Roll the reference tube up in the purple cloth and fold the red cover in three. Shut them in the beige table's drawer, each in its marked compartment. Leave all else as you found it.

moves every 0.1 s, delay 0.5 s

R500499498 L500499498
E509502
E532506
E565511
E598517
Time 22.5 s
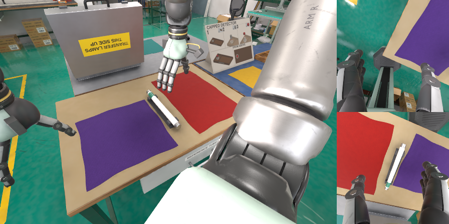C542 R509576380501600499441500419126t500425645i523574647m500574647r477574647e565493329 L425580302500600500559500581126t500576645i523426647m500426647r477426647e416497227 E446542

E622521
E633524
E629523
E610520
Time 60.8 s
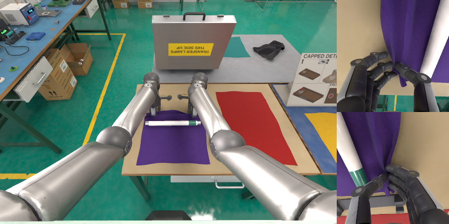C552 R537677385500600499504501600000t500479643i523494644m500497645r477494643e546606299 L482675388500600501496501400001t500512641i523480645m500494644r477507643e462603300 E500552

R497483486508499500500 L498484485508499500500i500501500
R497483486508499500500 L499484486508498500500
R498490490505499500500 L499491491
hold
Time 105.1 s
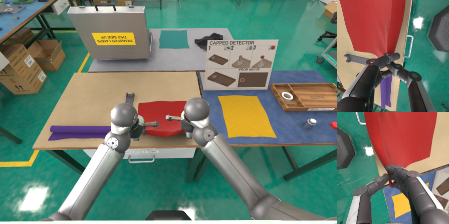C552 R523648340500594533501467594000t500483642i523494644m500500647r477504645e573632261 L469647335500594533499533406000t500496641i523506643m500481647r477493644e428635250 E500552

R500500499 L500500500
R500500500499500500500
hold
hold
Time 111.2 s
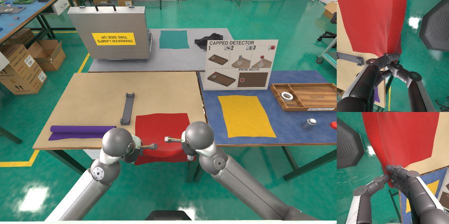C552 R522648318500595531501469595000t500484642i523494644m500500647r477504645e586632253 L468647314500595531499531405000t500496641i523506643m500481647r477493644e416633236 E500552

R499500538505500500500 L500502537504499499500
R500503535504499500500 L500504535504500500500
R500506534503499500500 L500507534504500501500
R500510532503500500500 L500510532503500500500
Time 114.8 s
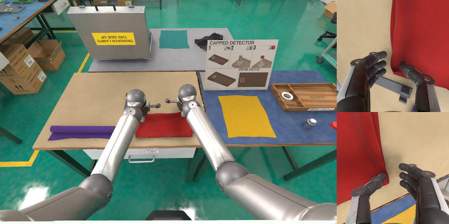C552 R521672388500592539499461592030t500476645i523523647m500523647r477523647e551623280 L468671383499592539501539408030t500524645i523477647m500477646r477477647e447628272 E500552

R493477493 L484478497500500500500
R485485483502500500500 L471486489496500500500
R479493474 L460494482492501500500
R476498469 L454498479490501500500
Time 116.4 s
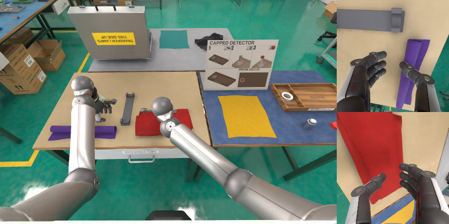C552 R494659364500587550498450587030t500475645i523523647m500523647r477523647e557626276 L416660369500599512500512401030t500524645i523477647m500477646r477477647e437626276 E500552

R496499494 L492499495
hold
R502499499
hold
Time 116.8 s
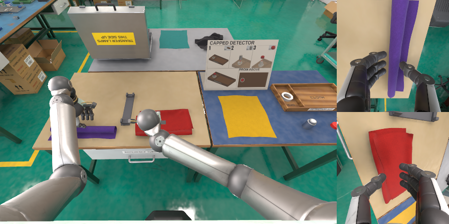C552 R483658350499586550498450586030t500475645i523523647m500523647r477523647e559625279 L394660359500600497500497400030t500524645i523477647m500477646r477477647e427623278 E500552

R500499499501500500500
R500499499 L500500499t500504500i500496500m500497500r500496500
L501502499501501501500t500507500i500493500m500493500r500493500
L501503499t500510500i500490500m500490500r500490500
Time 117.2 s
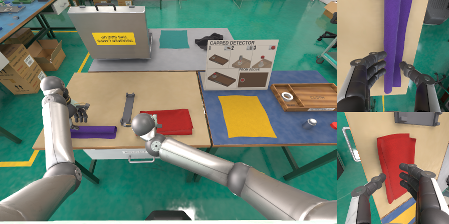C552 R481658347499587550498450587030t500475645i523523647m500523647r477523647e558624280 L390660357500600493499493400030t500524645i523477647m500477646r477477647e423622279 E500552

L501504499501499500500t500509500i500492500r500492500
L501504500501498500500t500506500m500495500
L501504500502499500500
L501505499502499500500
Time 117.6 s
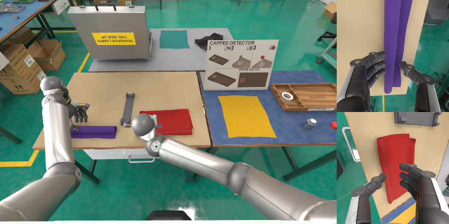C552 R481658347499586551498449586030t500475645i523523647m500523647r477523647e559624281 L390660357500600493499493400033t500526645i523476647m500476646r477475647e424622279 E500552

L501505499
L501508500
L501512500
L501515499
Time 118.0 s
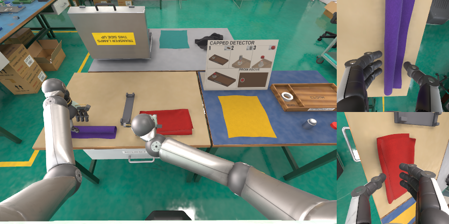C552 R481658347499586551498449586030t500475645i523523647m500523647r477523647e559624281 L390663358500600495500495400050t500535645i523467647m500467646r477467647e424622278 E500552

L501515499
L501513498
L501510498
L501507499
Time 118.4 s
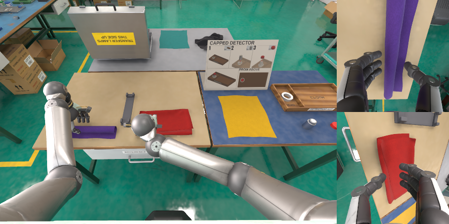C552 R481658347499586551498449586030t500475645i523523647m500523647r477523647e559624281 L390666358500600496501496400051t500535645i523467647m500467646r477466647e424623277 E500552

hold
L500499499
hold
Li500499500
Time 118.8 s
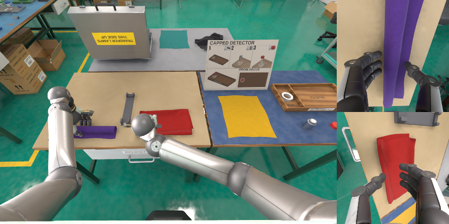C552 R481658347499586551498449586030t500475645i523523647m500523647r477523647e559624281 L390673358500600496501496400051t500535645i523467647m500467646r477466647e424623276 E500552

L501499497
L502498493501499500500
L502498490
L501498489
L501498489
L501499489
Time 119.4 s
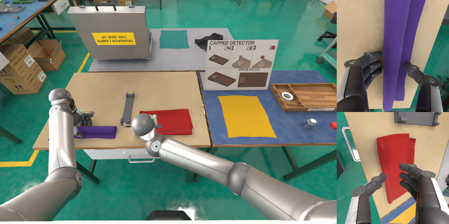C552 R481658347499586551498449586030t500475645i523523647m500523647r477523647e559624281 L390674358500600496501496400051t500535645i523467647m500467646r477467647e424624276 E500552

L501499489
L502500489
L502499491i500501500
hold
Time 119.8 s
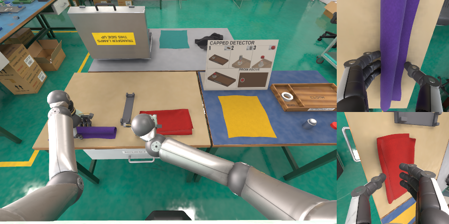C552 R481658347499586551498449586030t500475645i523523647m500523647r477523647e559624281 L390674354500600497502497400052t500535645i523466647m500466646r477466647e426626273 E500552

hold
Lr500500499
hold
hold
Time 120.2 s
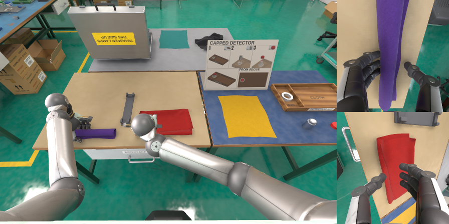C552 R481658347499586551498449586030t500475645i523523647m500523647r477523647e559624281 L390674350500600497502497400052t500535645i523465647m500466646r477466647e427628269 E500552

L501496496503501500500i500502500m500500501r500501500
L501493493507501500500
L501492491508501501500i500502499
L501493490508500501500
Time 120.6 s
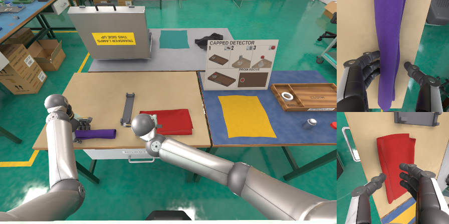C552 R481658347499586551498449586030t500475645i523523647m500523647r477523647e558624281 L390674349500600497502497400052t500535645i523465647m500466646r477466647e427628268 E500552

L501494490508500500500i500499500m500500499
L501495490507500500500i500499500
L501495489507500500500
L501495489507500500500
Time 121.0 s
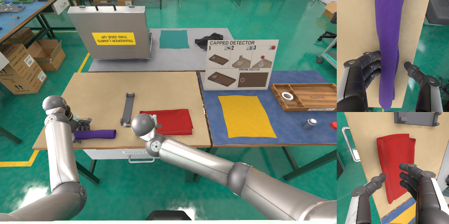C552 R481658347499586550498449586030t500475645i523523647m500523647r477523647e559624280 L390673348500600502501502400052t500535645i523466647m500465647r477466646e429630266 E500552

L501496489506500500500
L501496490505500500500
L501497493503500500500
hold
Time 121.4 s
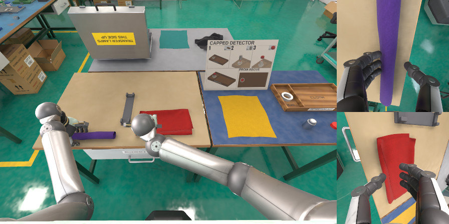C552 R481658347499586551498449586030t500475645i523523647m500523647r477523647e558624281 L390671344500599514501514401052t500535645i523466646m500466647r477466646e435633260 E500552

hold
hold
hold
hold
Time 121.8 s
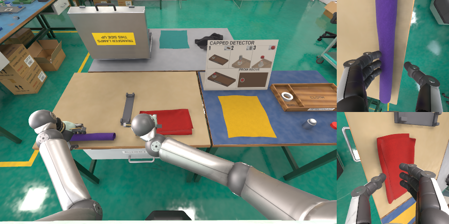C552 R481658347499586551498449586030t500475645i523523647m500523647r477523647e558624281 L390669340500597523501523403052t500535645i523466646m500466646r477466646e442635256 E500552

hold
hold
L502498504498500500500t500497500i500503500m500503500r500503500
L501497509495500501500t500493500i500507500m500507500r500507500
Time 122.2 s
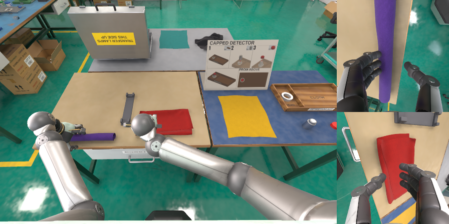C552 R481658347499586551498449586030t500475645i523523647m500523647r477523647e558624281 L390669340500597524501524403052t500535645i523466646m500466646r477466646e443635255 E500552

L500499510492500501500t500490500i500510500m500510500r500510500
L500502509490499500500t500488500i500511500m500511500r500511500
L501503508490499500500t500488500i500511500m500512500r500511500
L501505505491500500500t500489500i500511500m500511500r500511500
L501506503490500499500t500496499i500502500m500502500r500502500
L501508501491500499500t500499500m500501500
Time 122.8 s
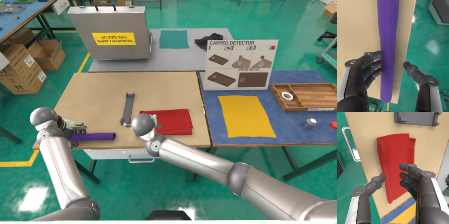C552 R481658347499586551498449586030t500475645i523523647m500523647r477523647e558624281 L390669342499598519501519402045t500532645i523470646m500470646r477470646e440634257 E500552

L501508498494500500500t500497500i500502500m500503500r500503500
Lt500496500m500500501
Lr500504500
Lt500498499i500501500m500501500r500501500
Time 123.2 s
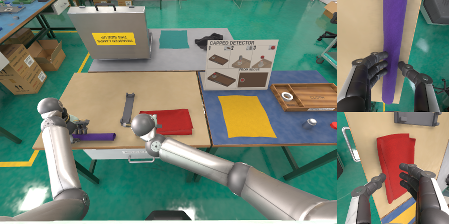C552 R481658347499586551498449586030t500475645i523523647m500523647r477523647e558624281 L390670346499600504502504400021t500520645i523482646m500481646r477482646e431631263 E500552

Lt500491497i500504499m500505499r500505499
Lt500485494i500508497m500509497r500509497
Lt500482493i500510497m500511497r500511497
hold
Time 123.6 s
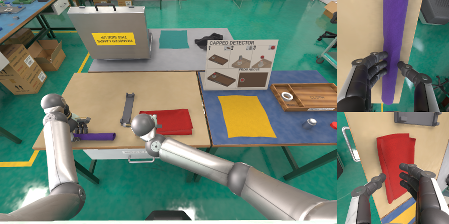C552 R480658347499586551498449586030t500475645i523523647m500523647r477523647e558624281 L390670347499600498502498400023t500519645i523480647m500479647r477480647e427629266 E500552

hold
L501504497t500487494i500507498m500508498r500508498
L501502498499501499500t500498498i500501500m500501499r500501499
L501502499t500510500i500493500m500493500r500493500
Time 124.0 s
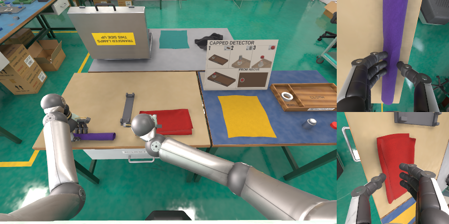C552 R480658347499586551498449586030t500475645i523523647m500523647r477523647e558624281 L390670347499600498502498400020t500517645i523480646m500480646r477480646e427629266 E500552

R501499499 L501501499499500500500t500514501i500490501m500491501r500490501
Lt500515501i500490501m500490501r500490501
L502500499t500509500i500493500m500494500r500492500
L502501499t500504500i500498500m500498500r500498500
L501503499
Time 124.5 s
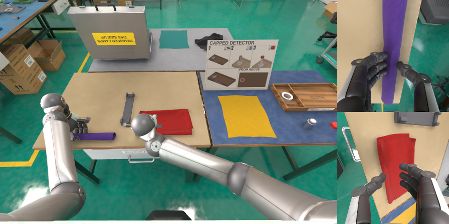C552 R481658347499586551498449586030t500475645i523523647m500523647r477523647e558624281 L390670347500600498501498400020t500517644i523480646m500480646r477480646e427629267 E500552

L501504499
L501504499r500501500
hold
hold
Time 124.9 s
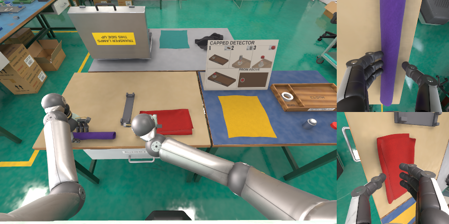C552 R481658347499586551498449586030t500475645i523523647m500523647r477523647e559624281 L390671347499600497501497400044t500531645i523470647m500470647r477469647e427629267 E500552

hold
hold
Lt500497500i500503500m500504500r500504500
Lt500493500i500507500m500508500r500507500
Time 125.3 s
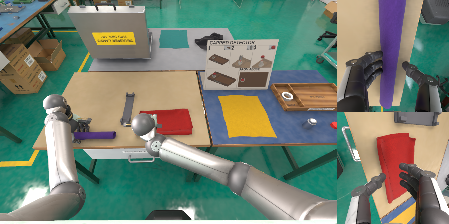C552 R481658347499586551498449586030t500475645i523523647m500523647r477523647e559624281 L390673347499600497501497400044t500531645i523470647m500470647r477470647e427629267 E500552

Lt500490500i500510500m500510500r500510500
Lt500489500i500512500m500512500r500512500
Lt500497500i500501500m500502500r500501500
Lt500492498i500504499m500506498r500505498
Lt500484495i500509498m500510497r500509497
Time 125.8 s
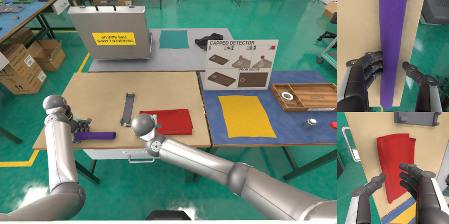C552 R481658347499586551498449586030t500475645i523523647m500523647r477523647e559624281 L390673347499600497501497400043t500531645i523470647m500471647r477470647e428629266 E500552

Lt500480493i500511497m500512497r500512497
Lm500512497
Lr500511497
Lm500512496
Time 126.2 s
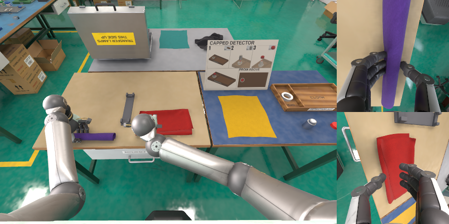C552 R481658347499586551498449586030t500475645i523523647m500523647r477523647e559624281 L390673347499600497501497400029t500525646i523478647m500478648r477478648e427629267 E500552

hold
hold
hold
hold
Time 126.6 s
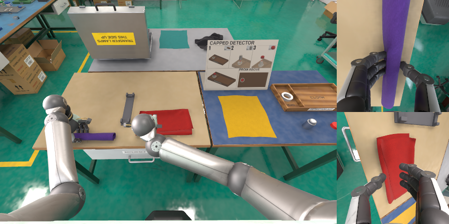C552 R481658347499586551498449586030t500475645i523523647m500523647r477523647e559624281 L390673347499600497501497400028t500524645i523478647m500478647r477478647e427629267 E500552

L501491499
L502482500
L504478505
L507477511
L512481518
L516486523501499500500
L521490527502499500500
L525494529503500500500
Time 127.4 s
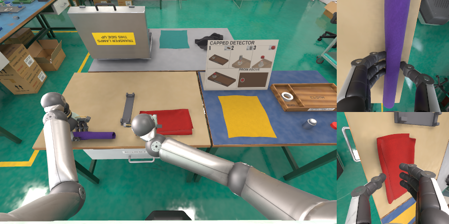C552 R481658347499586551498449586030t500475645i523523647m500523647r477523647e559624281 L391668347500600497501497400028t500524645i523478647m500479647r477478647e428629267 E500552

L527496530503500500500
L526497530503500500500
L526498530503500500500
L525498527503500499500
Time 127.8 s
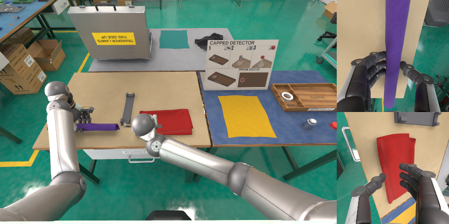C552 R481658347499586551498449586030t500475645i523523647m500523647r477523647e559624280 L396661356499600498502498400028t500524645i523478647m500479647r477479647e427626273 E500552

L516498516
L506498505
hold
hold
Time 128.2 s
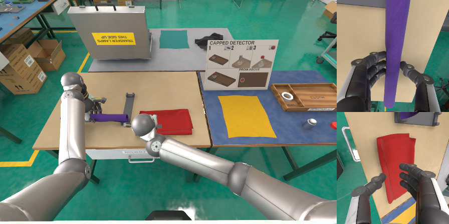C552 R481658347499586551498449586030t500475645i523523647m500523647r477523647e559624280 L406660368499600501502501400028t500524645i523478647m500479647r477479647e430621282 E500552

hold
hold
hold
hold
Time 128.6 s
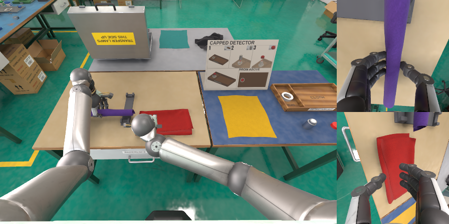C552 R481658347499586551498449586030t500475645i523523647m500523647r477523647e558624280 L412660376500600503502503400028t500524645i523478647m500479647r477479647e432618286 E500552

hold
hold
hold
hold
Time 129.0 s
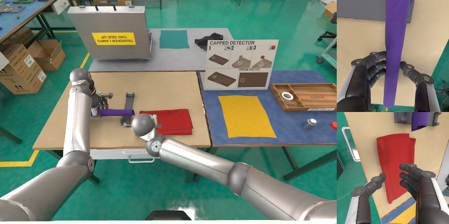C552 R481658347499586551498449586030t500475645i523523647m500523647r477523647e559624280 L412660376501600503502503400028t500524645i523478647m500479647r477479647e432618286 E500552

hold
hold
hold
hold
